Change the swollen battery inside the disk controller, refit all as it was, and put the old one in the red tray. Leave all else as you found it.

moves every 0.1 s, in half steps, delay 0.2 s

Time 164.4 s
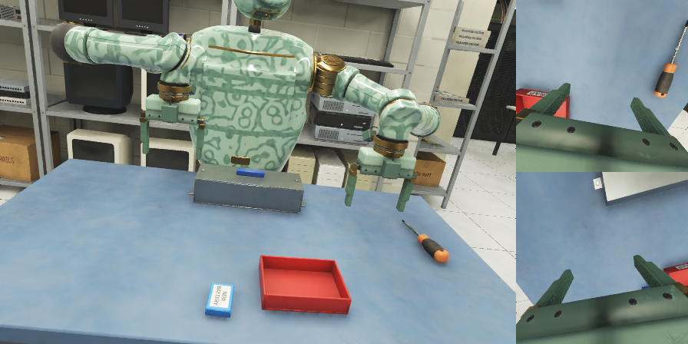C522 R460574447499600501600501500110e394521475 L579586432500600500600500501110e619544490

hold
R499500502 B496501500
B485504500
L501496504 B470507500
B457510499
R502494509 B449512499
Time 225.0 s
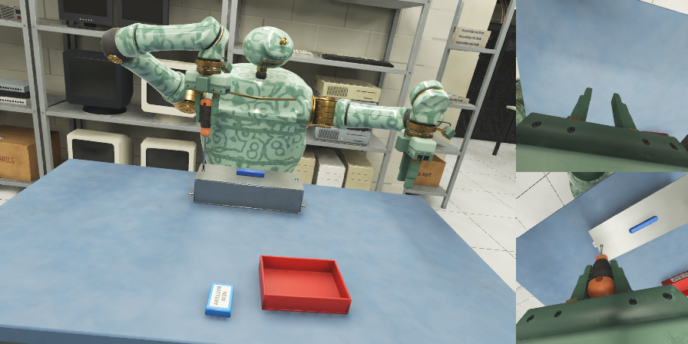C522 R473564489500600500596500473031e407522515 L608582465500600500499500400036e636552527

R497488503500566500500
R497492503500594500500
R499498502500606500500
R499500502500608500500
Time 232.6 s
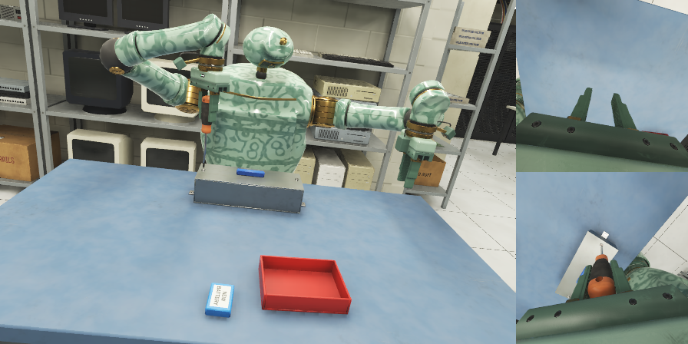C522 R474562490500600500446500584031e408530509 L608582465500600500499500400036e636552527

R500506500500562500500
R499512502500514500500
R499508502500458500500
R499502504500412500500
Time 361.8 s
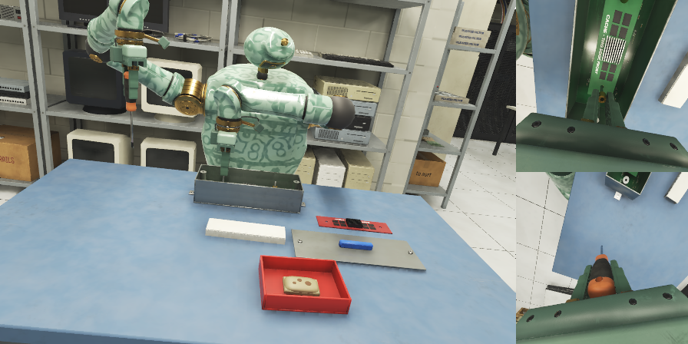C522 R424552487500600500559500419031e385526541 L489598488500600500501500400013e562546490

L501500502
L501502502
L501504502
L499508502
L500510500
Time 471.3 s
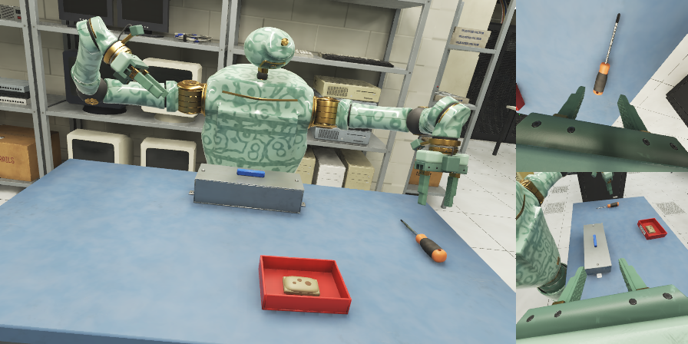C522 R446548486581558492501486401059e375560542 L623588449502597474599501511060e640553531

hold
hold
hold
hold
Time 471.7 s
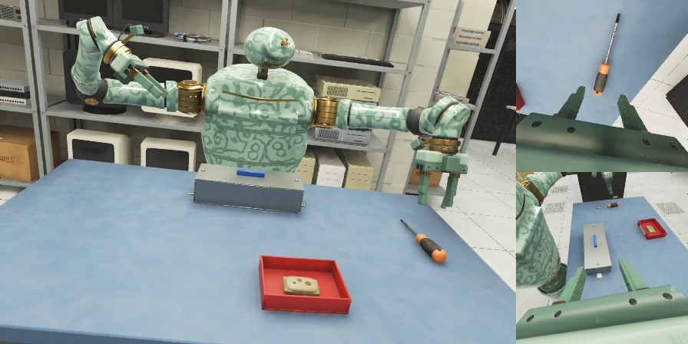C522 R446548486581558492501486401059e375560542 L623588449502597474599501511060e640553531

done
